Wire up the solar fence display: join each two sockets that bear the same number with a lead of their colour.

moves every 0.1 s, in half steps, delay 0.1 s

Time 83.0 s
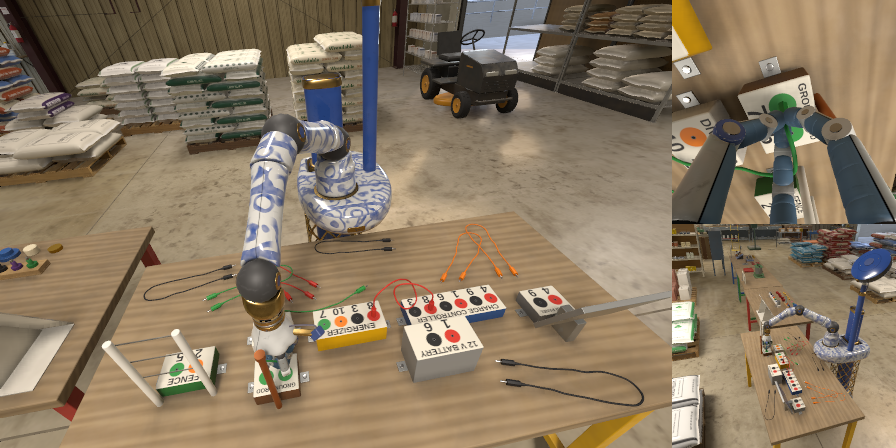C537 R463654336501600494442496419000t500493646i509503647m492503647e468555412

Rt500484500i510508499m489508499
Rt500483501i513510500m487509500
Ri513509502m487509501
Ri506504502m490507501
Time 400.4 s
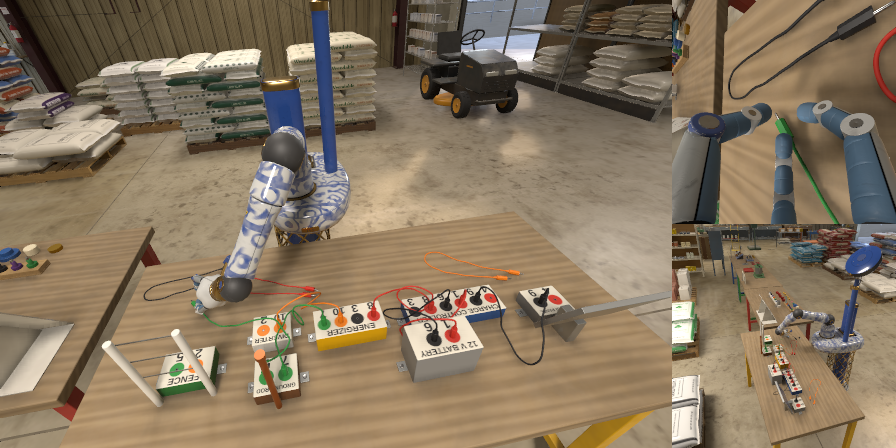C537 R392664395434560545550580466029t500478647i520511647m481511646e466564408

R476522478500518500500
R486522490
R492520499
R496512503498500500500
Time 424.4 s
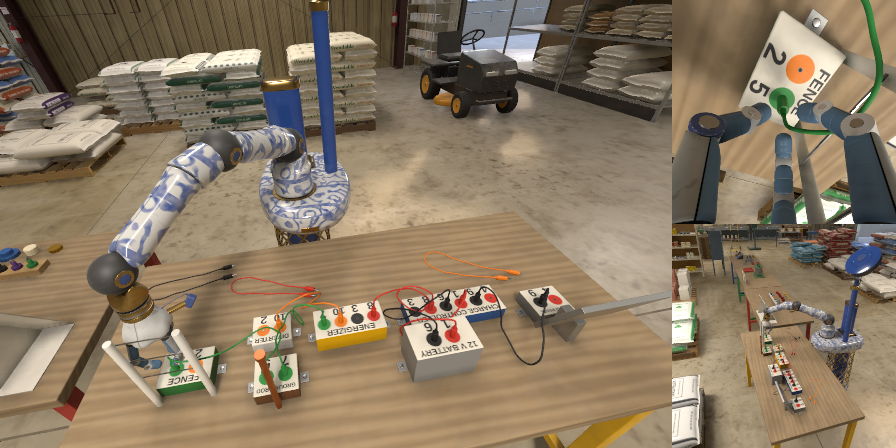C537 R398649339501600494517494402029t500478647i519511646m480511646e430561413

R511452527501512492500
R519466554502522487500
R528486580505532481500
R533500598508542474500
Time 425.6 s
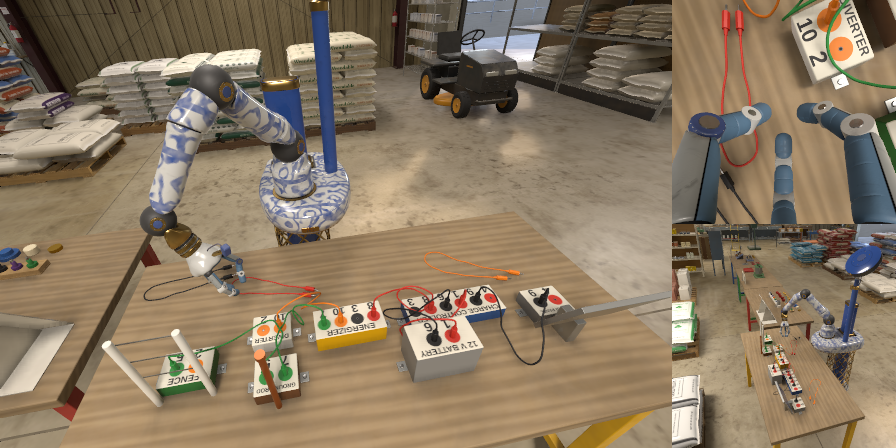C537 R426647389550586498436536432029t500478647i519512647m481511646e428532432

R584524563546554462500
R589524544547548464500
R593526523543540468500e504536465
R589530501536530474500
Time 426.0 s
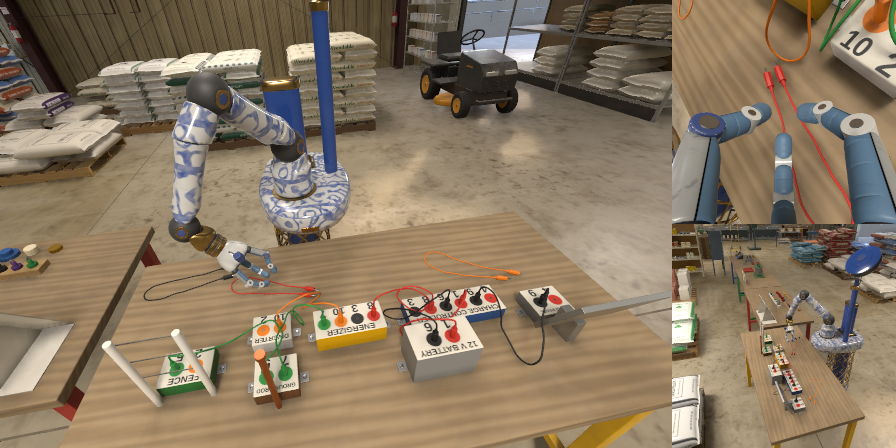C537 R445651400571570500432569475029t500478647i519512647m481511646e426535430

R577536489527522481500
R553538487518514487500
R527538493509508492500
R510534496
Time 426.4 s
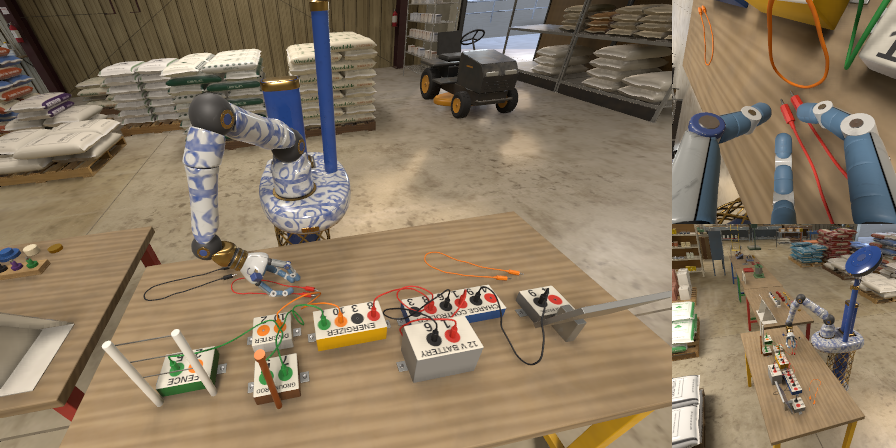C537 R459659399580560501440580499029t500478647i519512647m481511646e428544422

R502524500
R500514500
hold
hold
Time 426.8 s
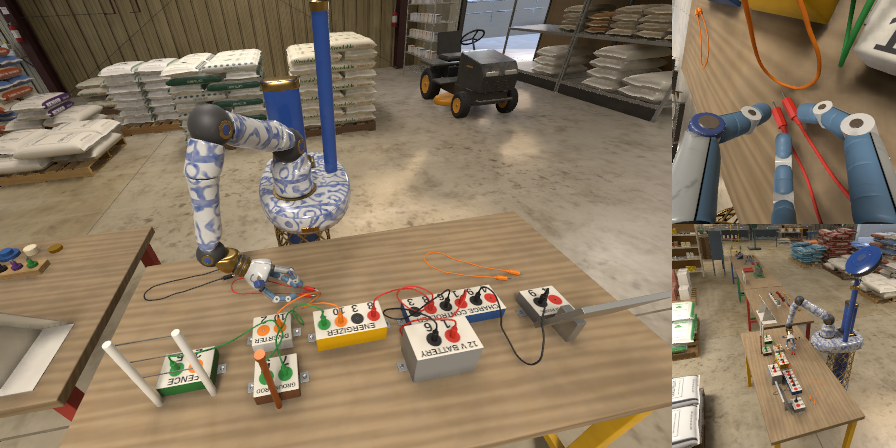C537 R460664399580560501440580499029t500478647i519512647m481511646e426549420

R502500500
R513508502
R523518504500498502500
R523522504
R516522501
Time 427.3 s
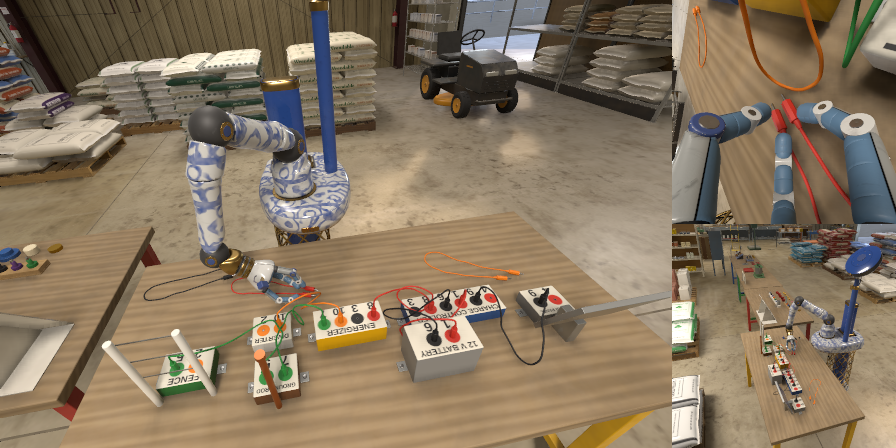C537 R463666399580560501440580499029t500478647i519512647m481511646e427550419

R510520500
R506518499
hold
R502506502i500501501m501502501
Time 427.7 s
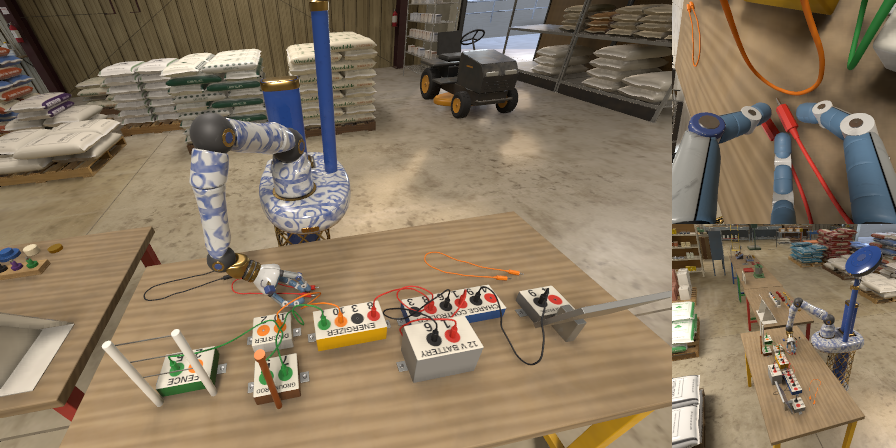C537 R465670399579561501439580499028t500478647i519510646m480509646e427554417

Rm501504501
Ri501503501
Rt500504500i498502501m503503501
R502504500t500509500i493499501m508499501
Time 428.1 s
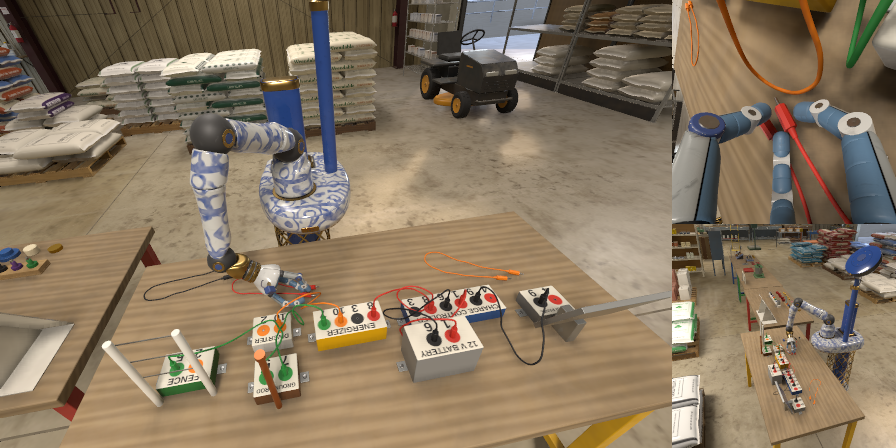C537 R465670399579561501439579499026t500478647i519508646m481508646e427554417

Rt500502499i497501499m503501499
Rt500506498i492498497m508498497
Rt500509496i488495495m512496495
Ri488495495m512496495
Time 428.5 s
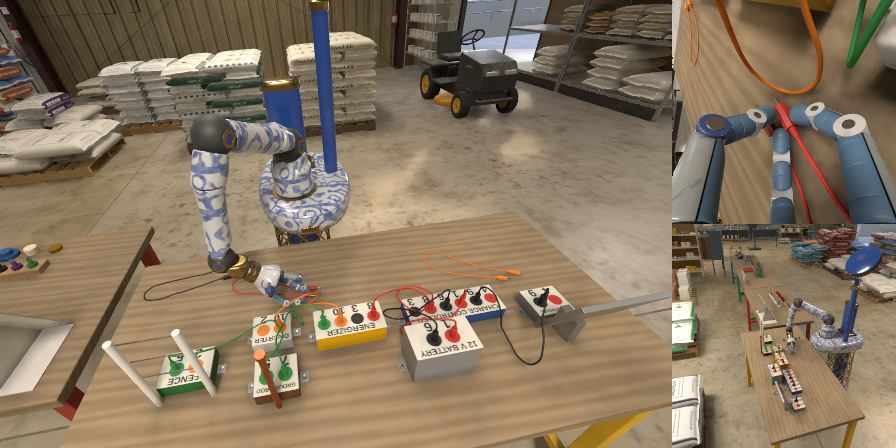C537 R465671399579561501439579499015t500483646i514507645m486505645e427554417

hold
hold
Rt500502499
R500502500
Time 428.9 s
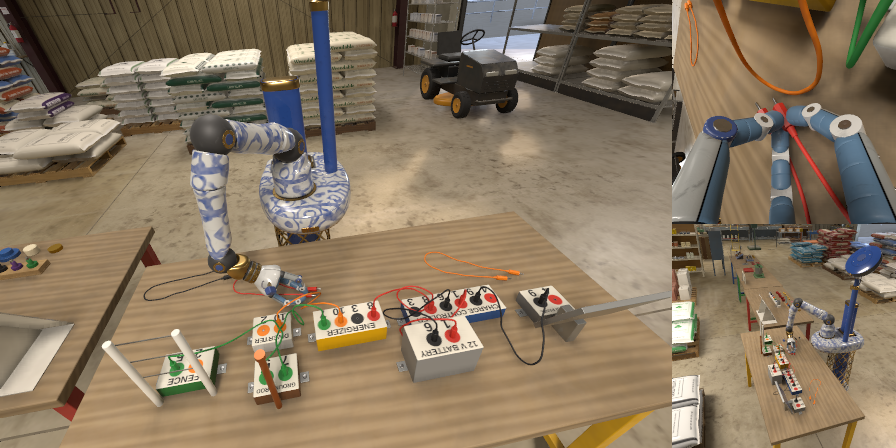C537 R465671399579561501439579499007t500491643i512504645m488503645e427554417

hold
R500502500
hold
hold
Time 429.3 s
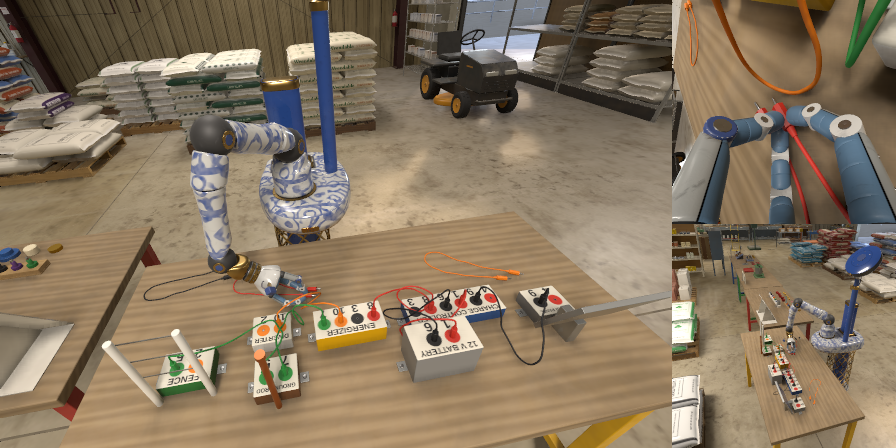C537 R465671399579561501439579499007t500492643i512504645m488502645e427554417

R502502500
hold
R500500500
R500492500
R500484500
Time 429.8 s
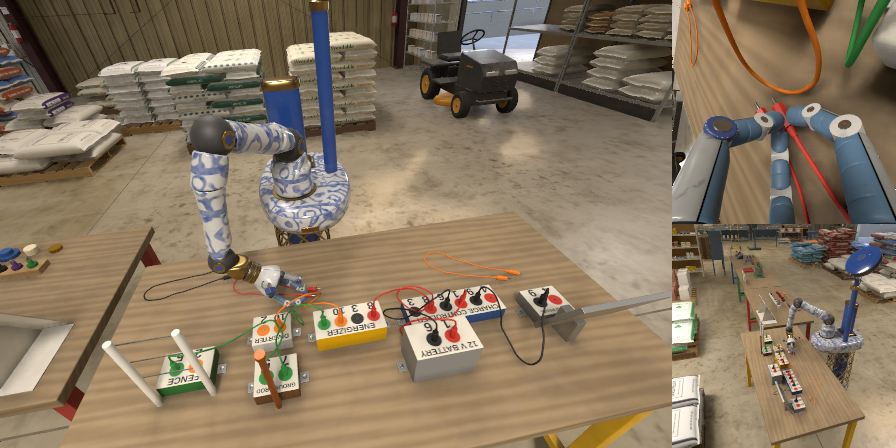C537 R465671399579561501439579499007t500492643i512504645m488502645e427554417

R500476500
R500472500
R500466500
R500466502
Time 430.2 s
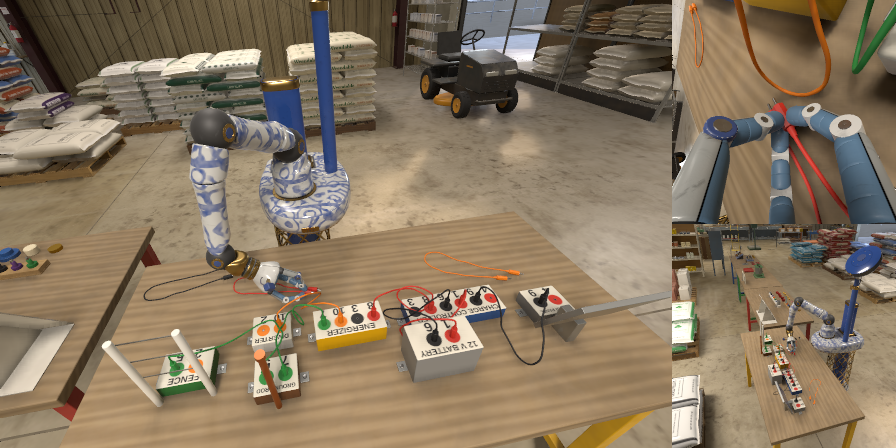C537 R465667399579561501439579499007t500492643i512504645m488502645e428550418

R500478500
hold
hold
hold
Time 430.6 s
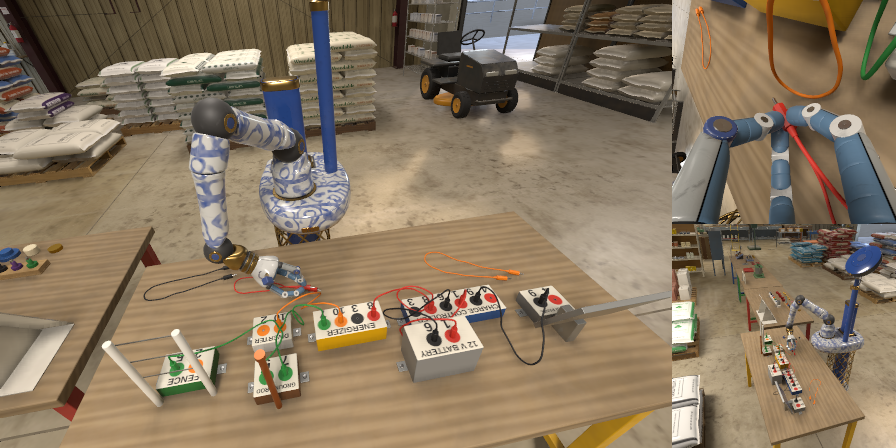C537 R465662399579561501439579499007t500492643i512504645m488502645e429546420

R502492502
R506482501501498504500
R520472497499498518500
R535464494497496533500
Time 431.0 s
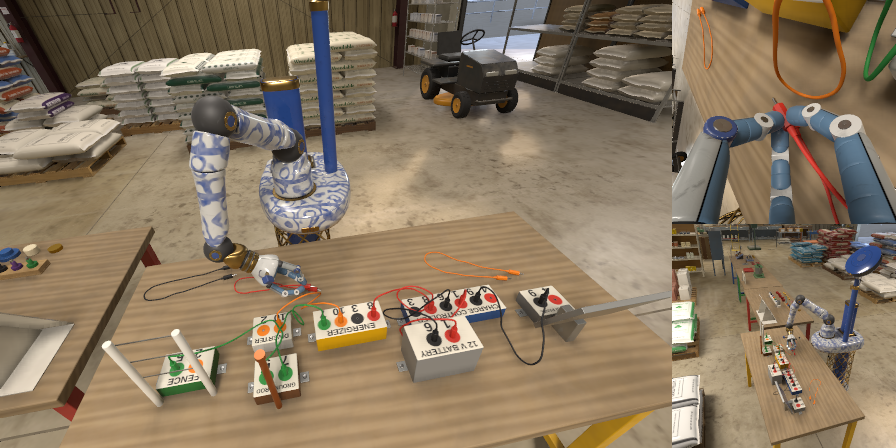C537 R466660399579562502438579499007t500492643i512504645m488502645e430544421

R556460493497494551500
R569462490497492565500
R579464489496492574500
R581466486497492576500e653456577
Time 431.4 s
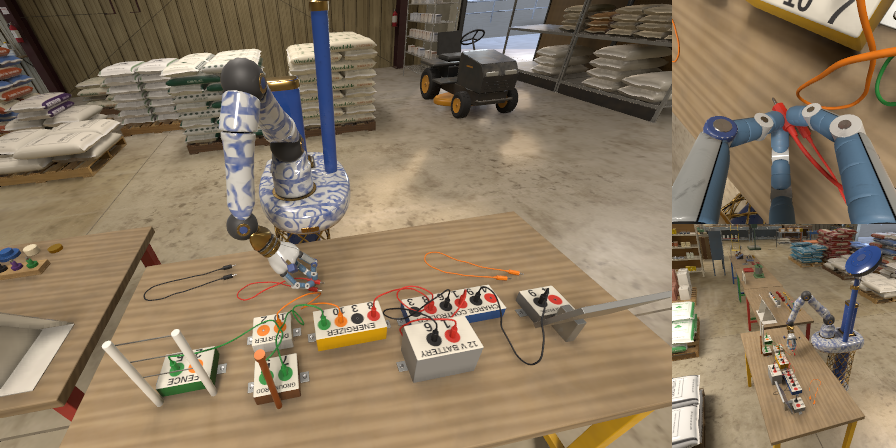C537 R476653398553585503415553494007t500492643i512504645m488502645e452527432

R584466484499492575500e648482568
R586466481499492575500e643510555
R588468479499490577500e652540545
R592466478499490577500e654568537
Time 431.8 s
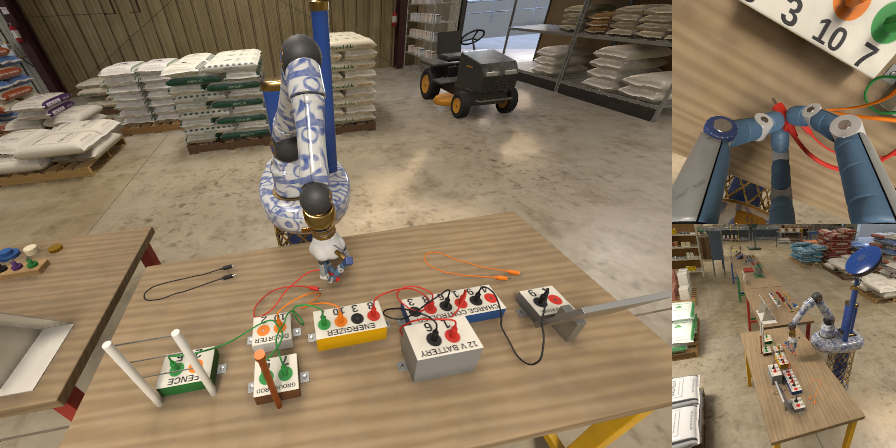C537 R492646395502600503401503488007t500492643i512504645m488502645e482522446

R592464478498492571500e636584526
R586466481499494563500
R567476487500496547500
R547484490501498530500
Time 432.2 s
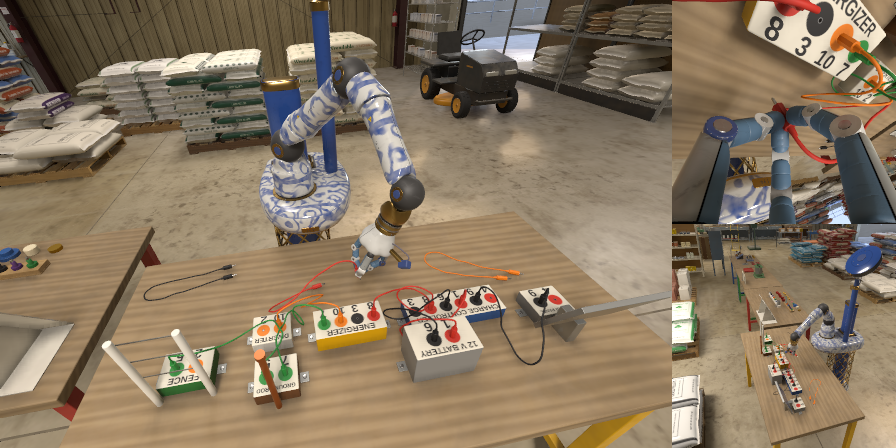C537 R511638391454589501412455482007t500492643i512504645m488502645e510538452

R523492494
R506498497501500506500
R498500500m510499496
hold
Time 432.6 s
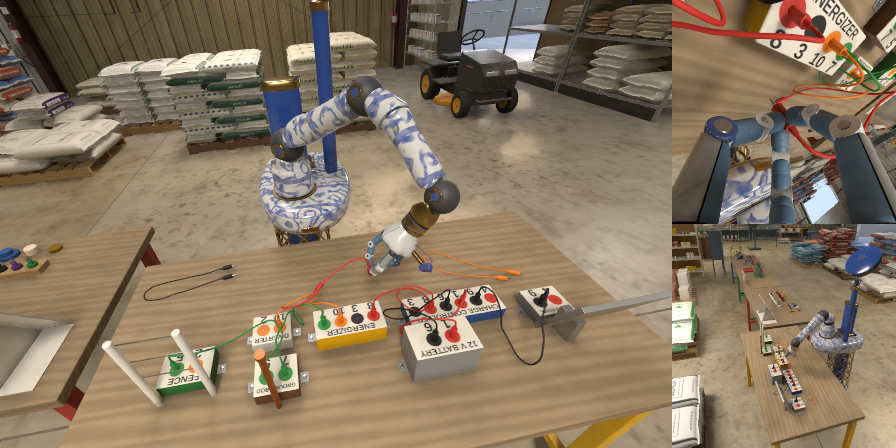C537 R517635389443582501419444482005t500492643i512504645m488502645e516546451

hold
B501502500
B502508500
B503516500
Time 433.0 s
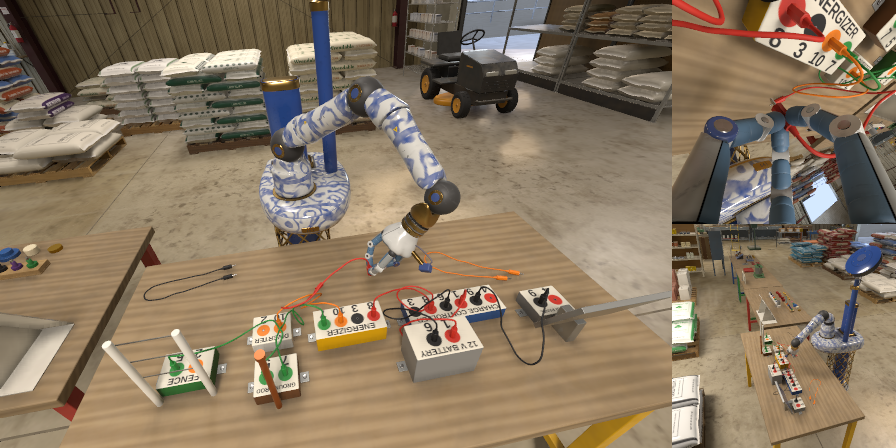C537 R517635389442582501420444482005t500492643i512504645m488502645e517546451

B505524500
B507531500
B509538499
B510544499
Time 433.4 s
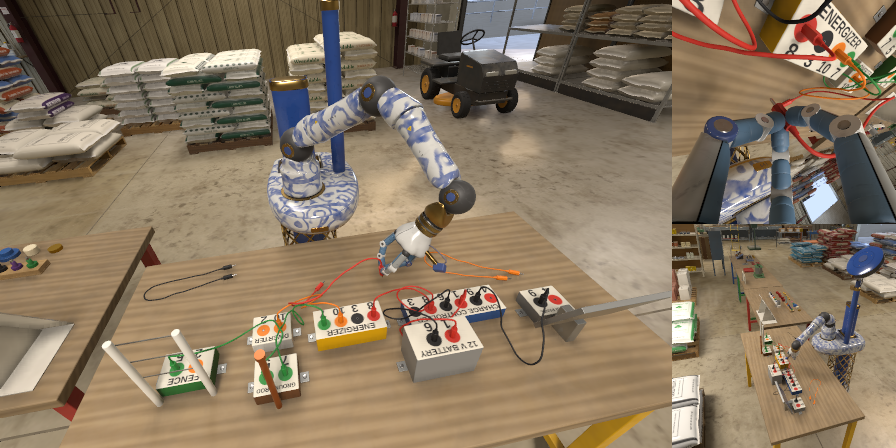C537 R527635389443582501419444481005t500492643i512504645m488502645e527546450

B511548499
Ri491497496 B512552500
B512554500
B513555499
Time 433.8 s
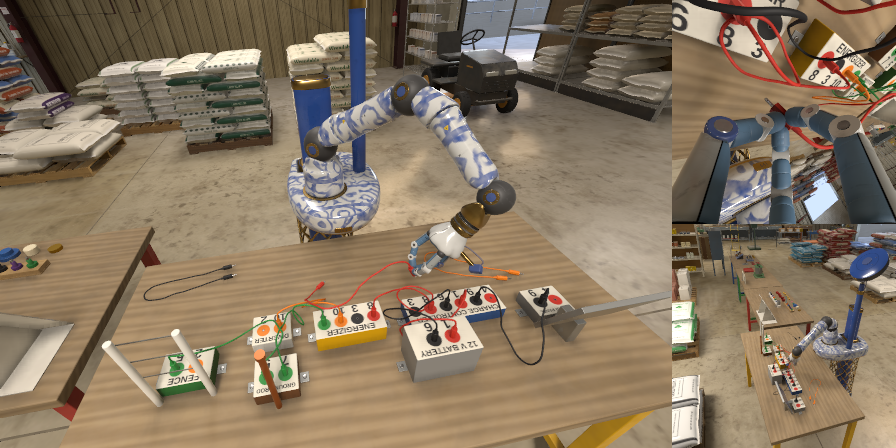C537 R548635387442582501419444482004t500493643i511504645m489502645e547546448

B513554499
B512553499
B511550500
B510546500
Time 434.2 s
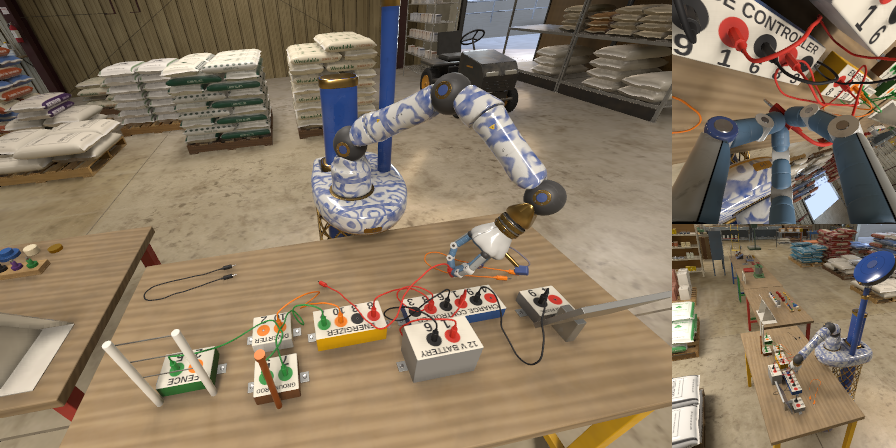C537 R571636385442582501420444482004t500493643i511503645m489502645e571546446

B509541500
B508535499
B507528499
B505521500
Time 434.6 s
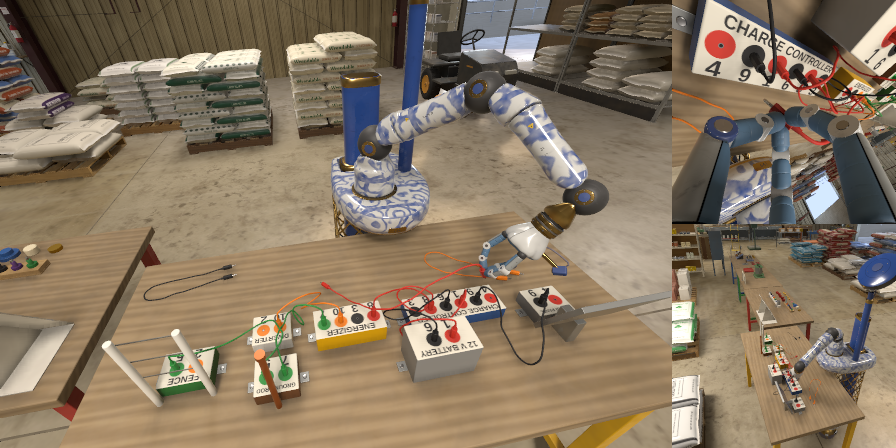C537 R590636384442582501420443482004t500493643i511503645m489502645e590546445

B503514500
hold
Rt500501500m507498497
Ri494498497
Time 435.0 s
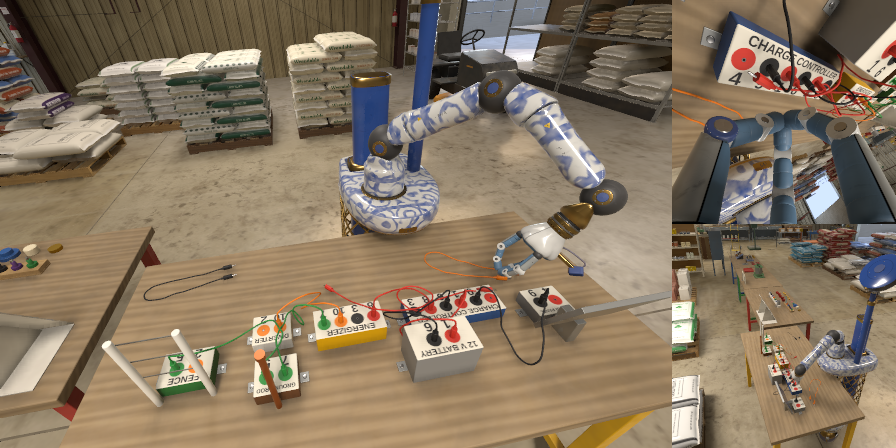C537 R597636383442582501420443482000t500493643i507503644m492503644e596546444

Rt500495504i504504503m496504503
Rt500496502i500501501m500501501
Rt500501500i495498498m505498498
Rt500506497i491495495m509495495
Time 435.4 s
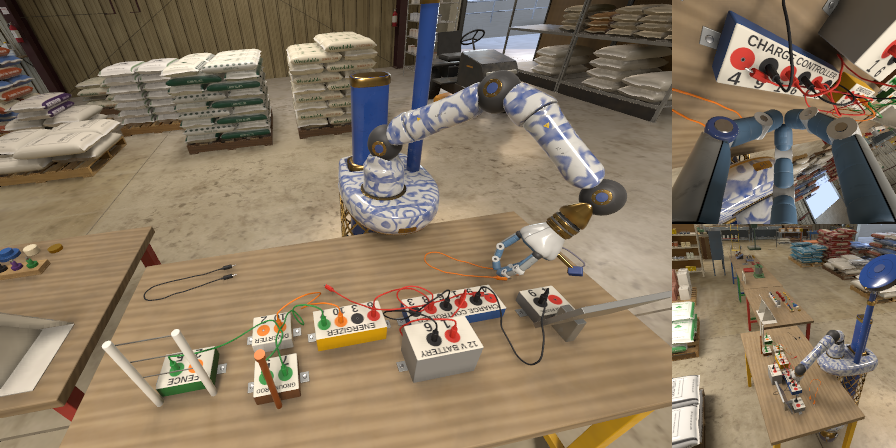C537 R596636383442582501419443482005t500489645i509505645m491505645e596546444

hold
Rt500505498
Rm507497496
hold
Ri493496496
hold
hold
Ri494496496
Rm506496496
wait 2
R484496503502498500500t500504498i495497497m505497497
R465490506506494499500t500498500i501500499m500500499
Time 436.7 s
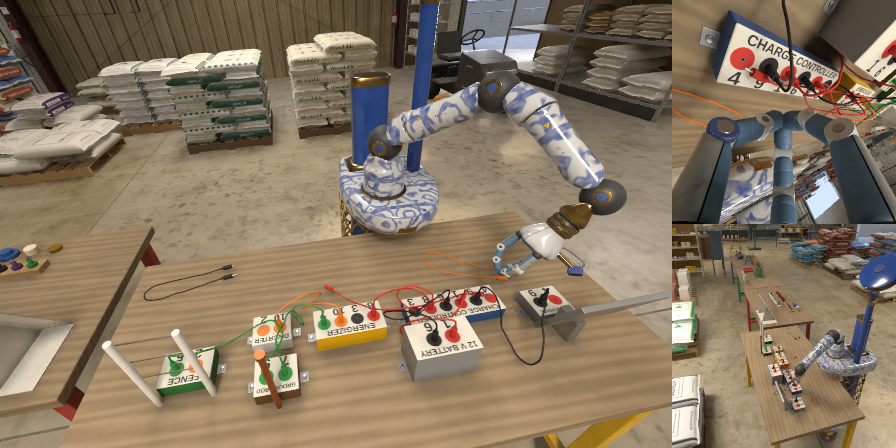C537 R596635383442582501419444482000t500492645i506503644m494503644e596546444

R437484511510490500500t500491501i509505501m491505501
R415478514514488500500t500487502i514508503m486508503
R397476517520482501500i512507503m488507503
R388478519528474499500
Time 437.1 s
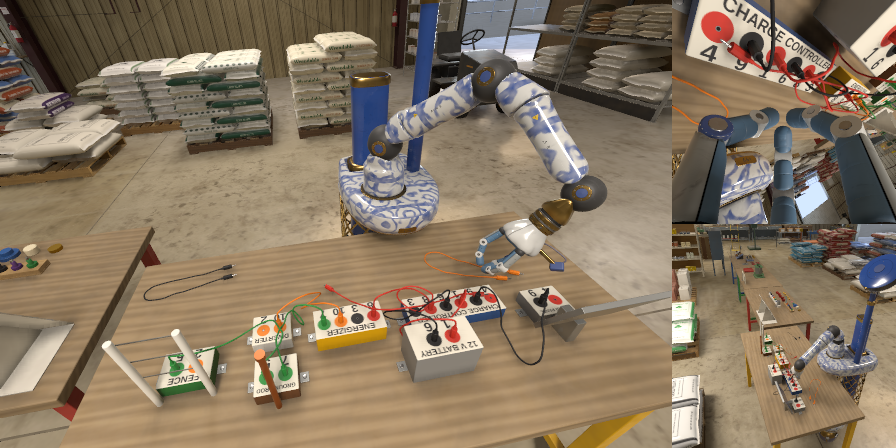C537 R584633385442582503421445473015t500484646i513507645m487507645e590538446

R388484519538464498500
R388488519548458496500
R385494517554452495500i499501500m501501500
R387498517558448492500
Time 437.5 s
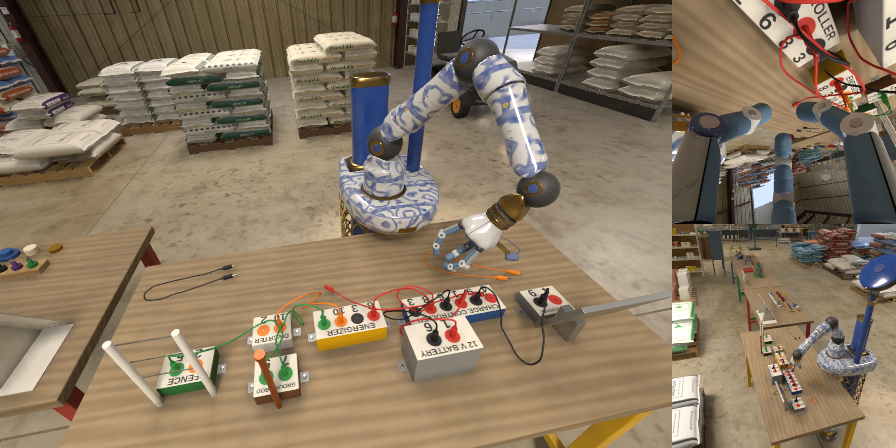C537 R559629390442581511431458441029t500478647i520511647m480510647e578528444

R389500517559448490500i499500500
R389500517561448488500
R389504517560448486500
R393508516558448484500
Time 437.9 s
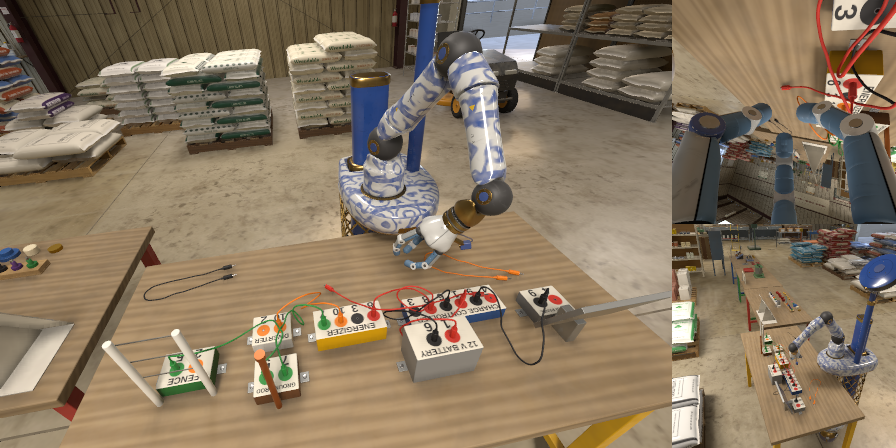C537 R535629393441578523460496409028t500478647i519511647m481511647e565525438

R401524515558450482500
R411540513559452480500
R419556514561452477500
R425566513558452474500
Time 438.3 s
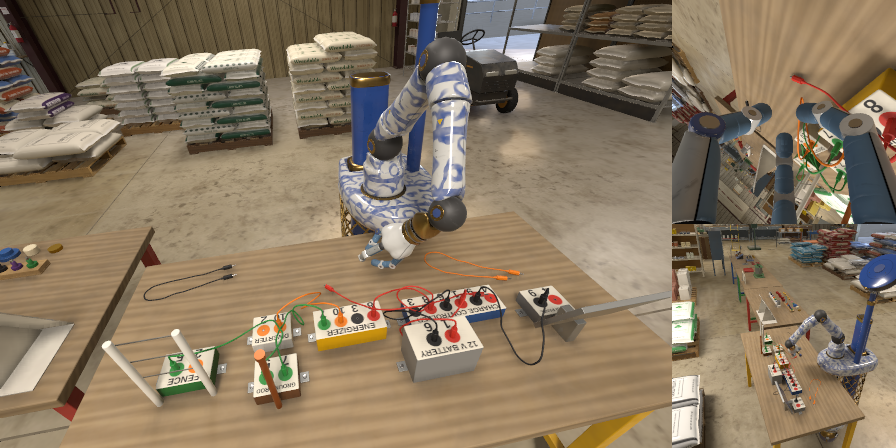C537 R513634397441573534498540409028t500478647i519511647m481511647e555527429

R429570510558454472500
R433570509554458473500
R442570508545464476500
R457564507535472480500
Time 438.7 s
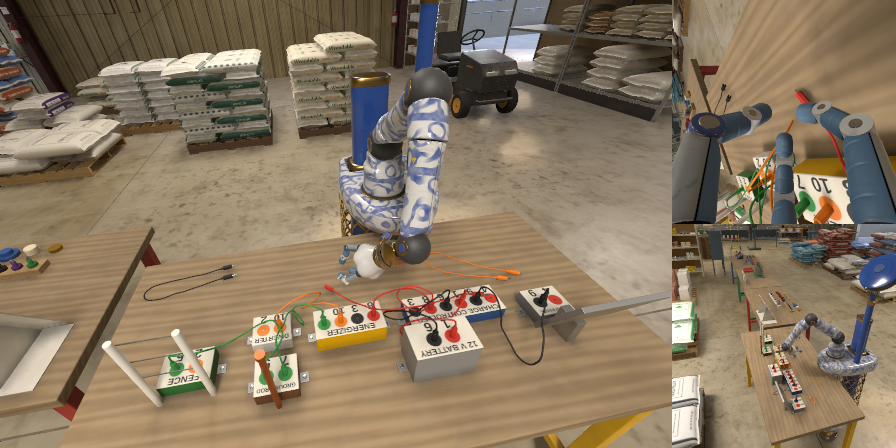C537 R497649400441567545535571439028t500478647i519511647m481511647e545539416

R475554506520484488500
R488546502509492494500
R498532500
R500520500
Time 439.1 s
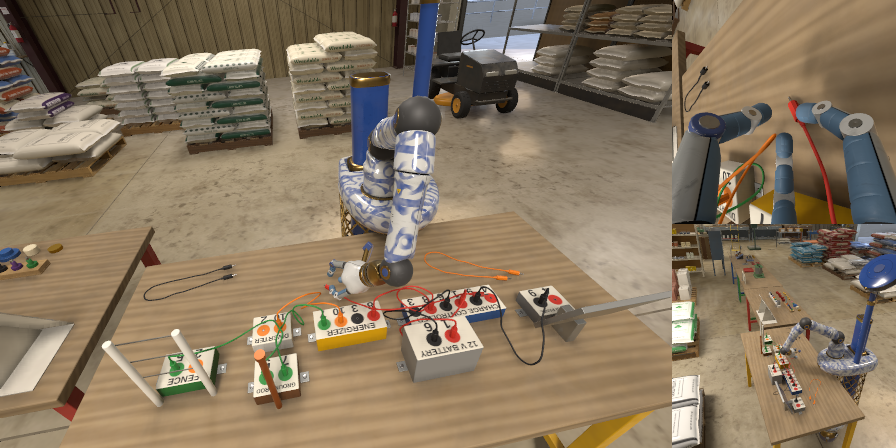C537 R491661401441564549549577459028t500478647i519511647m481511647e540550408

R500510500
hold
hold
hold
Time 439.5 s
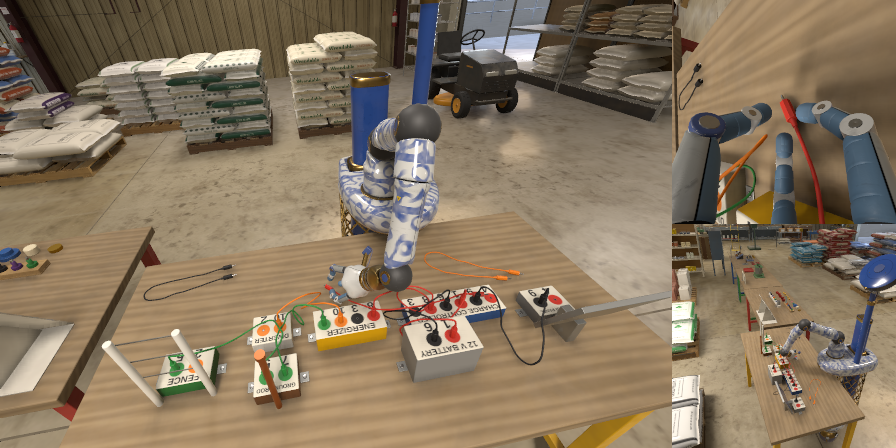C537 R491664401441564549550577459028t500478647i519511647m481511647e540552407

hold
R491506506492496491500
R482514511487492484500
R482518511489494486500
R489520508493496493500
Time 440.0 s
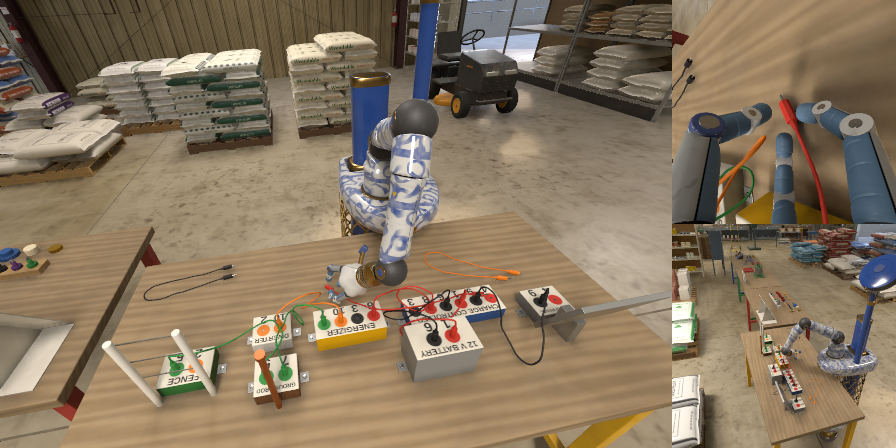C537 R489665402443570544555572457028t500478647i519511647m481511647e538549408

R493520505
R495516505500500498500
R498510500
hold
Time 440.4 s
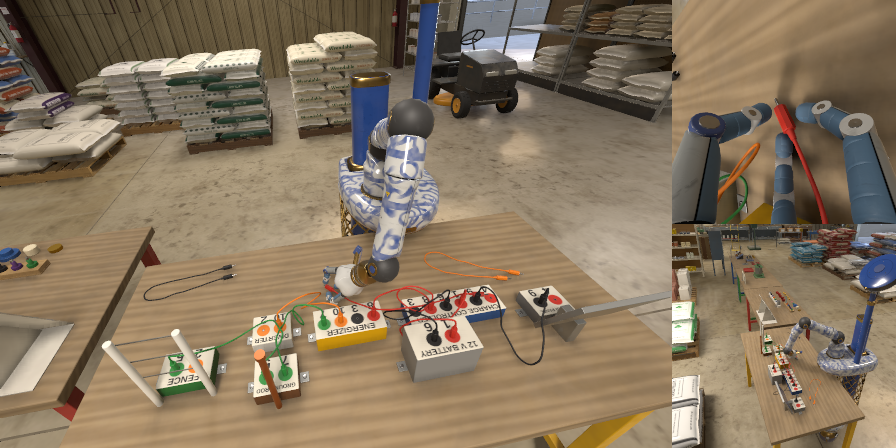C537 R487669403445573541558568456027t500478647i519510646m482510646e536550408

Ri501503501m499503501
Rm498504501
Rt500503500i498502501m501502501
R500504500t500509500i493498501m507498501
R500506500t500503499i498501500m501501500
R500506502t500505498i493499498m506499498
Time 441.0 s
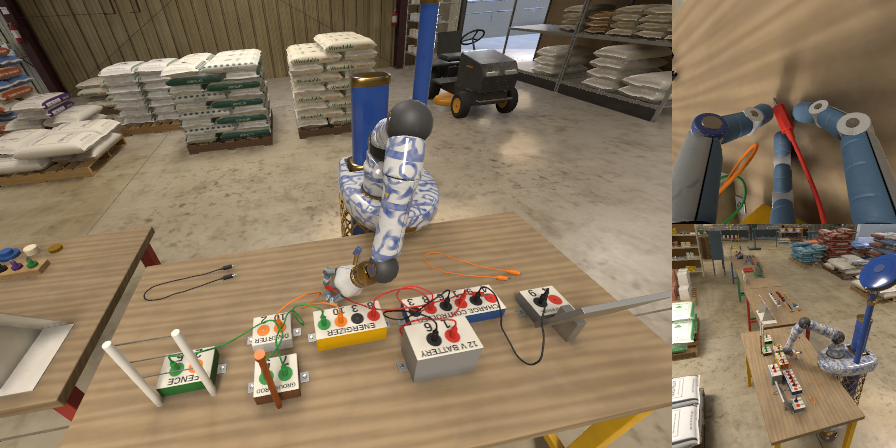C537 R487670403445573541558568456021t500482647i517507646m484507646e536550408

R500506502t500508497i490497496m510497496
Rt500509497i489496496m511496496
R500504500
hold
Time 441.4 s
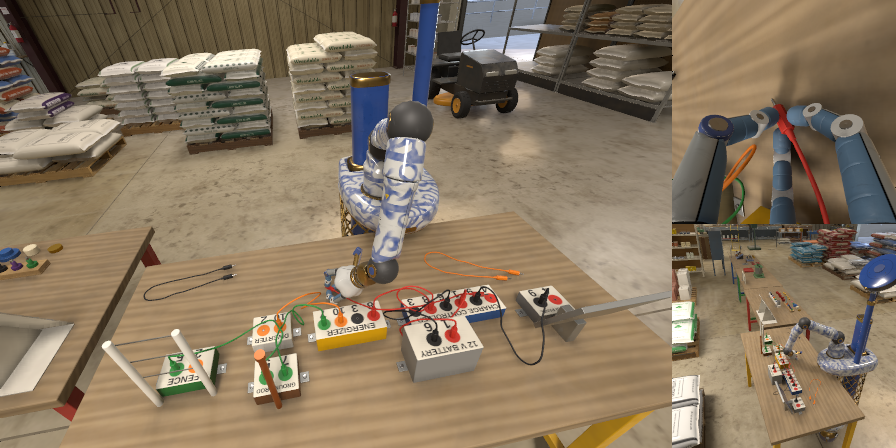C537 R487670403445573541558568456011t500486646i513505645m487505645e536551407

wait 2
R498502500
R498496500
R500486500
R500476500i490496495
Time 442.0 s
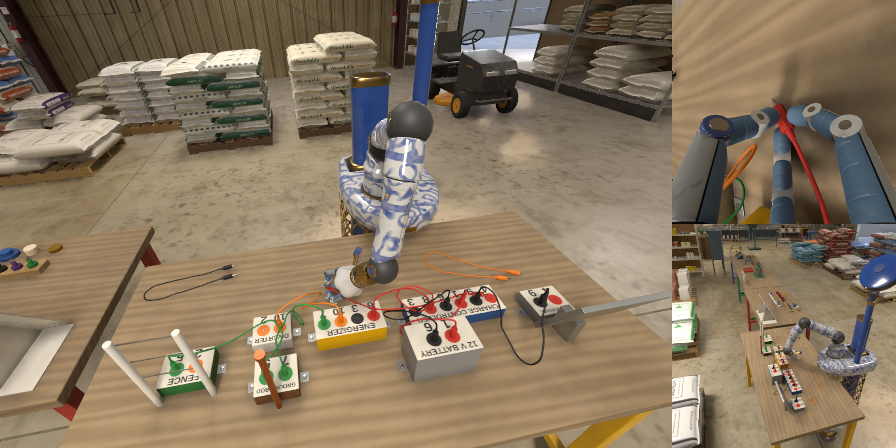C537 R487670403445573541558568456011t500487646i513505646m488505645e536550408

R500470500i489496494m510496495
R500466500
R500466500
R500478500
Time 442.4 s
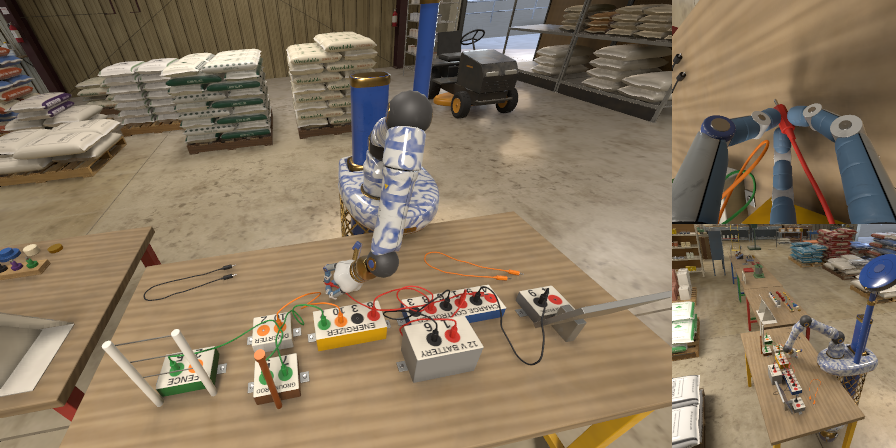C537 R487664403446573541559568456010t500488645i512506646m488505645e536545410

hold
hold
hold
R500490500i488495493m512496494
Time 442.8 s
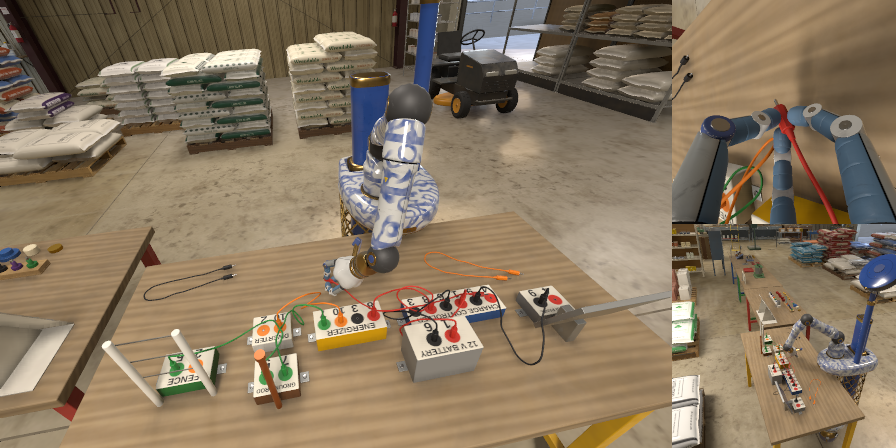C537 R487662403446573541559568456010t500488645i512506646m488505645e536543412

R500476500t500506497i487494493
R502454500498502500500m513495494
R505436495496506499500m513495493
R514418487491516495500
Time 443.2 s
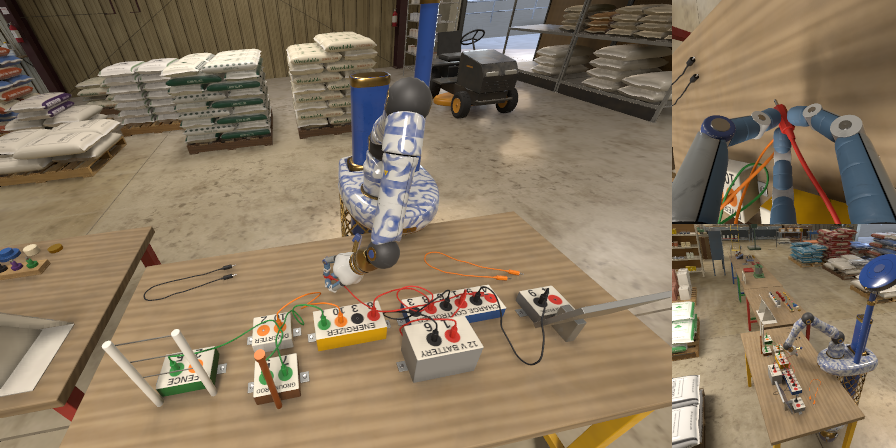C537 R487656403446573541558568455010t500488645i512505645m488505645e535539415

R523406480486526492500m513496493
R534396472482538491500
R541390465480548489500i486495492
R544386462482554487500
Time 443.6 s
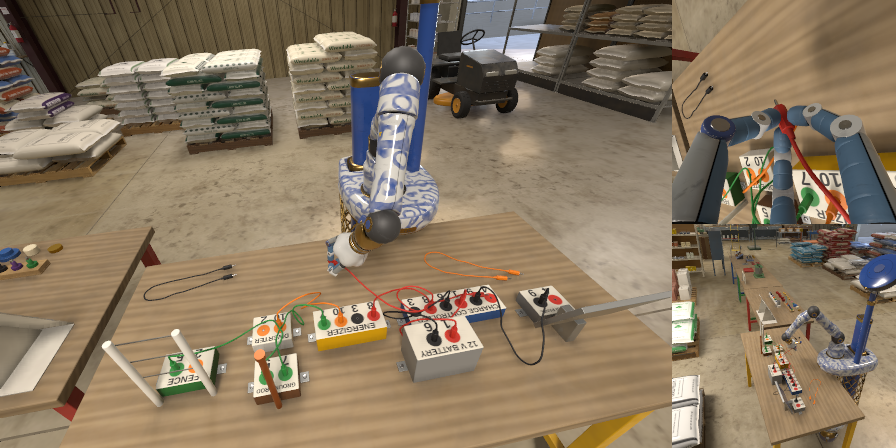C537 R492637399457580542552560439010t500488645i513505646m488505645e533527426

R544388462484554487500
R547392464487556486500
R550396471492556487500
R560408484498554486500
